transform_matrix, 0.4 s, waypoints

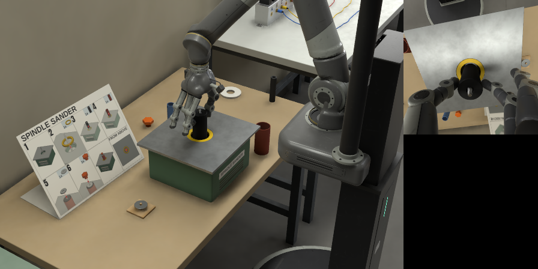R 479 81 957, -1 0 -100, 24 97 0, 47, tips 0 -37 176, 30 95 176, 0 34 178, -30 95 176. Base. Camera -483 1661 2119, 43 -71 -56, -86 -52 0
matrix: -0.970 0.244 -0.010 0.479 0.244 0.970 -0.001 0.081 0.010 -0.003 -1.000 0.957; gripper: 0.047; thumb: 0.000 -0.037 0.176; index: 0.030 0.095 0.176; middle: 0.000 0.034 0.178; ring: -0.030 0.095 0.176
base: 0.000 0.000 0.000

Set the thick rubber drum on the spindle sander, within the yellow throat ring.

matrix: -0.970 0.244 -0.011 0.479 0.244 0.970 -0.001 0.081 0.010 -0.004 -1.000 0.956; gripper: 0.063; thumb: 0.000 -0.045 0.176; index: 0.030 0.119 0.162; middle: 0.000 0.042 0.178; ring: -0.030 0.117 0.163
